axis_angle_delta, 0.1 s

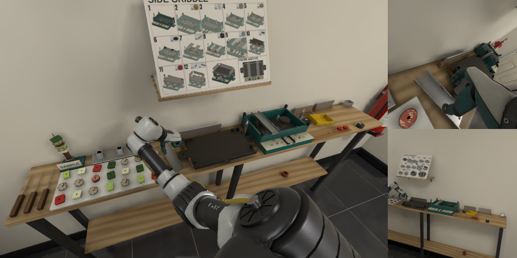R 508 -421 57, 0 0 -100, -6 -100 0, 59, tips 15 10 125, 23 84 126, 6 84 125, -10 40 66, -21 39 60. Base. Head -48 40. Camera 56 -67 663, 50 -57 -65, -75 -67 1

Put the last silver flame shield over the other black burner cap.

position: 0.7 0.4 0.2; rotation: 0.01 0.01 -1.00 10.0; gripper: 5.9; thumb: 0.0 0.0 0.0; index: 0.0 0.0 0.0; middle: 0.0 0.0 0.0; ring: 0.0 0.0 0.0; little: 0.1 0.0 0.0
base: 0.0 0.0 0.0
